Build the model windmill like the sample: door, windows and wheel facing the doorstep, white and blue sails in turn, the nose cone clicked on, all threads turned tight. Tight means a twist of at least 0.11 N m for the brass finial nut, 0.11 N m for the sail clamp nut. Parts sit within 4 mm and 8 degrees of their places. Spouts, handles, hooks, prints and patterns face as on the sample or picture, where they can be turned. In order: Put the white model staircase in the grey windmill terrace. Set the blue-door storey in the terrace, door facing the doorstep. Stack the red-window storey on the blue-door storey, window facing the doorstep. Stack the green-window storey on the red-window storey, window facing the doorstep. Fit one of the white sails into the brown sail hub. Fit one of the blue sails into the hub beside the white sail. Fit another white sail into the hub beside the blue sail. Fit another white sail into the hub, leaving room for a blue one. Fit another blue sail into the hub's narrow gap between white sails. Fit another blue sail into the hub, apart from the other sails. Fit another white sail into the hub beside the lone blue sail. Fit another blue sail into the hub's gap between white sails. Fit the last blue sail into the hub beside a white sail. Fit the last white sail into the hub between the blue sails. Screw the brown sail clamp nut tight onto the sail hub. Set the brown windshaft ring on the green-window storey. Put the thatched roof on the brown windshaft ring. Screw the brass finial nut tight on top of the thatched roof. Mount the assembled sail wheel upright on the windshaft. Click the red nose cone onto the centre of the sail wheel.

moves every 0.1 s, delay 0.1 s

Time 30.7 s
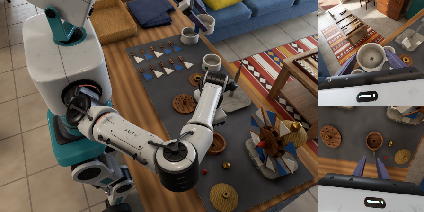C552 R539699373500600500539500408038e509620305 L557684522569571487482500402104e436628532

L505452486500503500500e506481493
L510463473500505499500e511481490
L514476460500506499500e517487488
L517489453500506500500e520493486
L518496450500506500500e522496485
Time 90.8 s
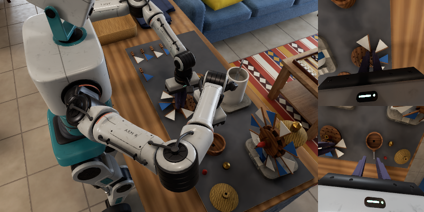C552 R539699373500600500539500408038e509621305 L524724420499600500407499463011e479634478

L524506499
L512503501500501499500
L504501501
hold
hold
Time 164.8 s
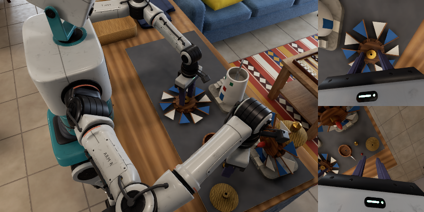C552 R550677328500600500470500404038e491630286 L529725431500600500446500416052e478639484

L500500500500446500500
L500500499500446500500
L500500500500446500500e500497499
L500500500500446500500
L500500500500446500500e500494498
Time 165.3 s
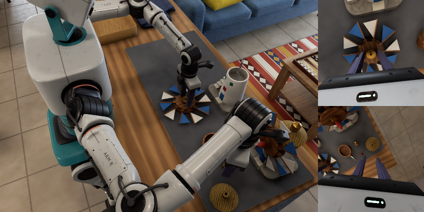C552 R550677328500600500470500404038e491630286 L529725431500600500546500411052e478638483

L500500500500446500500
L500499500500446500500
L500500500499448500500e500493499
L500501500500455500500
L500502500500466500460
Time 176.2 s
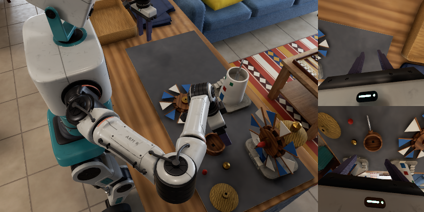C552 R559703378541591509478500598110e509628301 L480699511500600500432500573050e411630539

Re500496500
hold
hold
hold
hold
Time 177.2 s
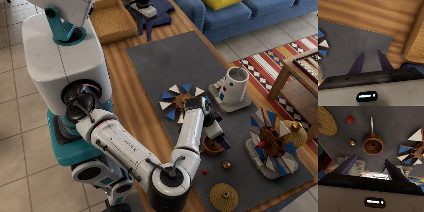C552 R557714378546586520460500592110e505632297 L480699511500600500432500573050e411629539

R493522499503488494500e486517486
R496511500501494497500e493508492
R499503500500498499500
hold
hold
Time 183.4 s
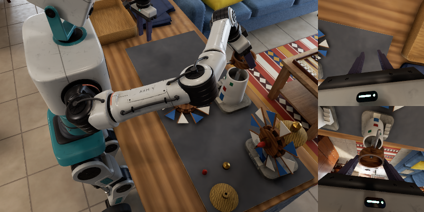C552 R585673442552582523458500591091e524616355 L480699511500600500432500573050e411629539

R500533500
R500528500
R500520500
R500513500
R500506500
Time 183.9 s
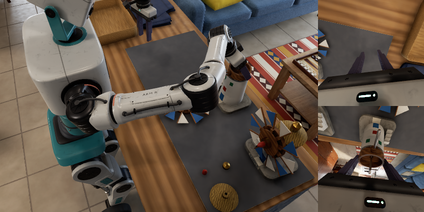C552 R585688442552582524458500591091e526622355 L480699511500600500432500573050e411629539

R500502500
hold
hold
R500501500500500500519
hold
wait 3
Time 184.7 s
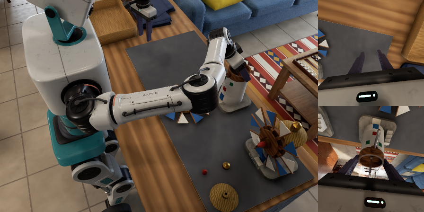C552 R585690441552582524458500591103e526623355 L480699511500600500432500573050e411629539

hold
R498496499
R494490497
R488486492500502501500
R482484486501506503500
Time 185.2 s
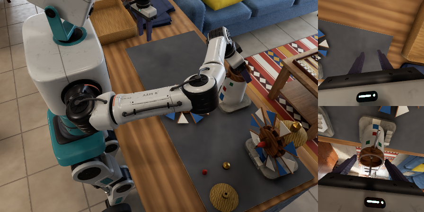C552 R584688441552582524458500591110e526622354 L481699511500600500432500573050e411629539

R476487476502514507460
R470493465503522511460e495486482
R472498456503527512460
R480500449502530511500
R487501446501530511460
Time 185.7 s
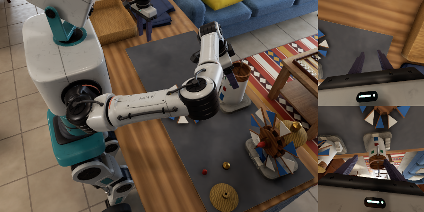C552 R570682425546588512489492599091e524615344 L480699511500600500432500573050e411630539

R490502445500530510474
R491503445500530509500
R491505445500530509500
R492510446499530508500
R494515447498530506500e494504479
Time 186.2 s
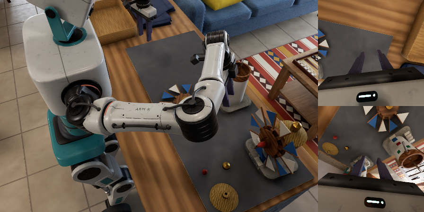C552 R563684395530595492546492588044e521616329 L480699511500600500432500573050e411630539

R495519450497529505500
R497523452496527504500
R498526453495526502500
R498527453494526502500
R498526454494526501500
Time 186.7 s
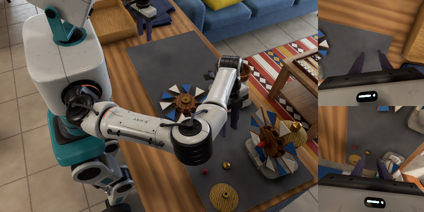C552 R561693370514596477583501555044e518621318 L480699511500600500432500573050e411630539

R499527454493526499500
R499527454492526499500e498509492
R498526454492525498500
R498525455491524497500
R498525457491523498500
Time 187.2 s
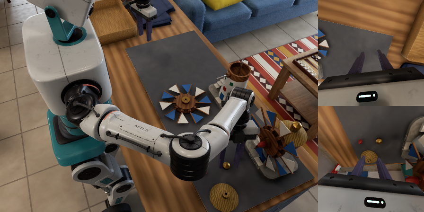C552 R559710341497592460600505502044e516627312 L481699511500600500432500573050e411629539

R499520465493519498500
R499514476495513498500
R499507487497507499500
R500502496
R500500500500500500500
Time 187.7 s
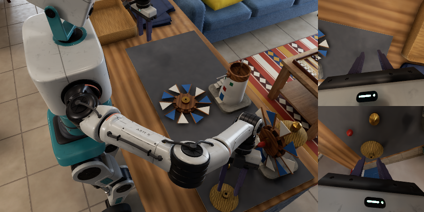C552 R558720325485587452596500471044e516632311 L480699511500600500432500573050e411629539

hold
hold
hold
R500505499
R499510497
R499512496
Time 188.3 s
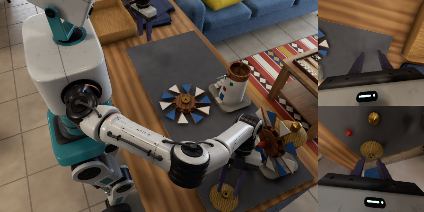C552 R558721324485587452596500471044e516633311 L480699511500600500432500573050e411629539

R499510496
R499506498
hold
hold
R500499500500500500460
R500499500500500500460
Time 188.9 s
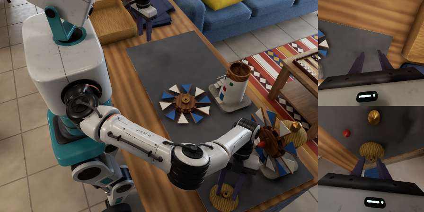C552 R558725323485587452596500471044e516634311 L480699511500600500432500573050e411629539

R500500500500500500460
R500500500500500500468
hold
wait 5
R500493500
R500484503500499500500
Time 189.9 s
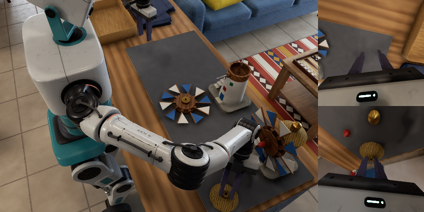C552 R558724323485587452596500471024e516634310 L480699511500600500432500573050e411629539

R500476515500494500500
R500471528500488500500
R501468536500484500500
R500467540500482500500
R500467541500481500500
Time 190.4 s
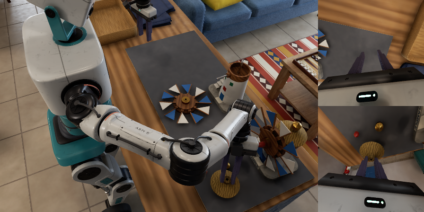C552 R558711334494587451599500487024e517629312 L480699511500600500432500573050e411629539

R500468541500482500500
R500468542500482501500
R500468543500481501500
R500468542500481500500
R500468542500482500500e502480524
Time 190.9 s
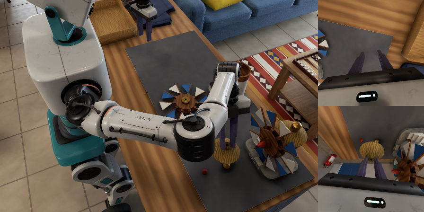C552 R558693357512587452597500523024e520620323 L480699511500600500432500573050e411629539

R500468542500482500500
R500468543500482500500e498477526
R500468543500481500500e495473527
R500468543500481500500e494477526
R500468544501481500500
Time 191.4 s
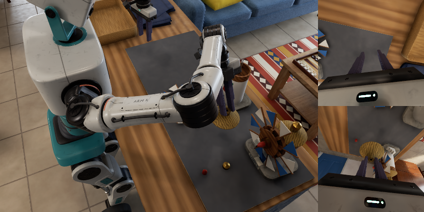C552 R558675381528586458583500556024e520608337 L481699511500600500432500573050e411629539

R501470545500481500500
R503477548500480500500
R506484551500478500500
R510491553500477499500
R515497553501477499500
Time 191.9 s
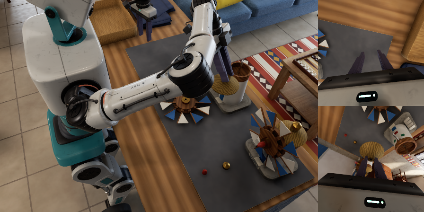C552 R560660408541587472555501584024e518602353 L480699511500600500432500573050e411630539

R523501550501476500500
R532502545501475500500
R538502538501476499500
R539502531501479499500
R530502522501485499500
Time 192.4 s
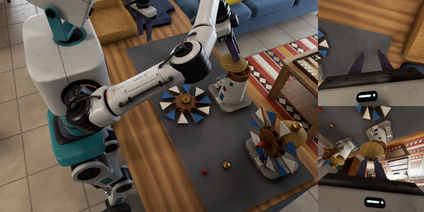C552 R574660434549587494512501599024e519607367 L480699511500600500432500573050e411630539

R520501514501490499500
R510500506500495499500
hold
hold
hold
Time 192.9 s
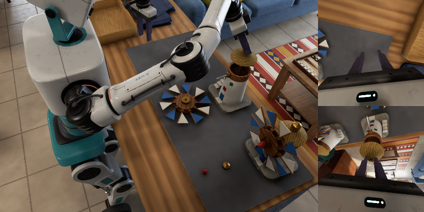C552 R584660441550587502495500600024e519610371 L480699511500600500432500573050e411630539

hold
R502503500
R504507500501499500500
R503511500
R501514499
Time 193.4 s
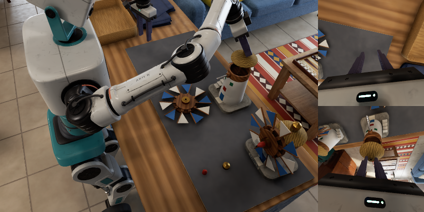C552 R585663441550587503495500600024e520611371 L480699511500600500432500573050e411630539

R499519500
R500529500499500501500
R500536500 L502501500500500500500
R500544500
R500550500
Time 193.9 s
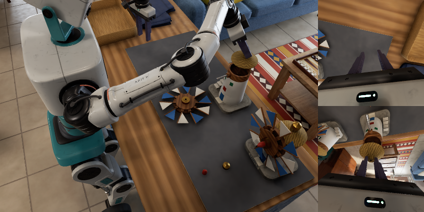C552 R585664440555584504495498600024e521612369 L479699511501600500432500573050e411630539

R506505502500500501500
hold
hold
hold
R500506500500500500500
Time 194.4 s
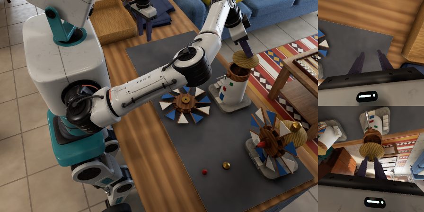C552 R586664441555583505495498600023e521612368 L480699511500600500432500573050e411630539

R500505500
hold
R500503500
hold
R499502500
R498500500499500502500
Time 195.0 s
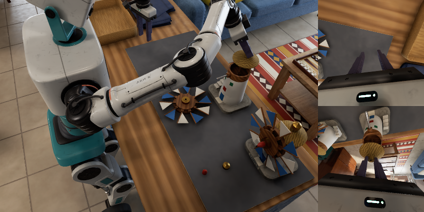C552 R586664441555583505495498600023e521612368 L480699511500600500432500573050e411630539

R496497500498500504500
R496495500498500504500 L500501500
R497494499499500503500
hold
R499499500
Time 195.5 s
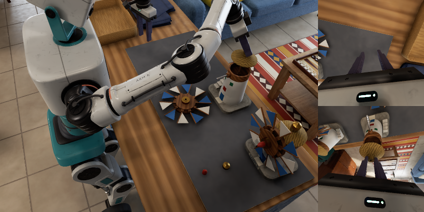C552 R585662441550587503495500600023e520612371 L481699511500600500432500573050e411630539

hold
hold
hold
R500504500
R499510500
R499515499499500499500
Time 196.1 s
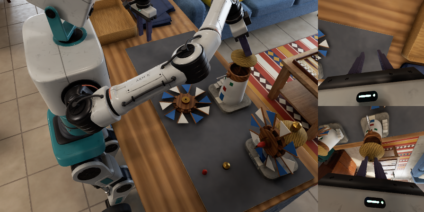C552 R585662441550587503495500600023e520612371 L481699511500600500432500573050e411630539

R500518500
R500523500500500500500
R501526500
R501522500
R502520500
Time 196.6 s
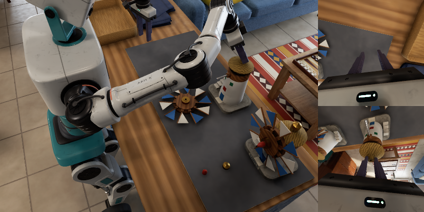C552 R584672441551586503495500600023e522615369 L480699511500600500432500573050e411630539

R502511500
hold
hold
R502505500500500501521
hold
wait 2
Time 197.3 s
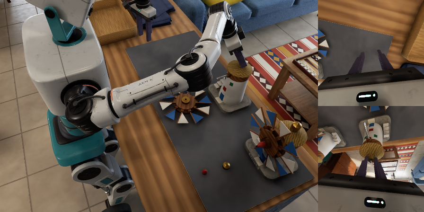C552 R584676441551586503495500600023e523617369 L480699511500600500432500573050e411630539

R502504500
hold
R498497500
R495493499
R490488497
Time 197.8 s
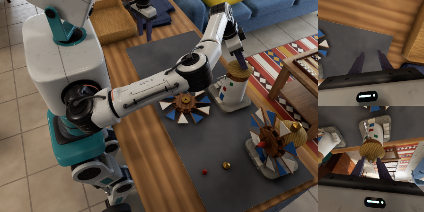C552 R584677441551586503495500600044e523618369 L480699511500600500432500573050e411630539

R479489486500501502500
R470493473500502504500
R472497461500503506500
R478500453500503506500
R485507449500503506500
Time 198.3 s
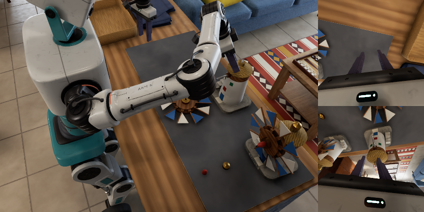C552 R572673430547588502497500600044e523613356 L480699511500600500432500573050e411630539

R490514449500503506500
R495524452500503506500
R497532456500503506500e497513463
R498535459499503505500
R498535459499502504500
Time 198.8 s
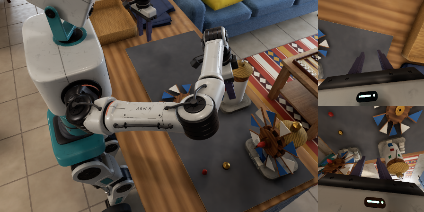C552 R567683403537593501502498600044e522617330 L481699511500600500432500573050e411630539

R497535459500502505500
R498535459500503505500
R498535460500503504500
R498535460499502504500
R498534459499502505500
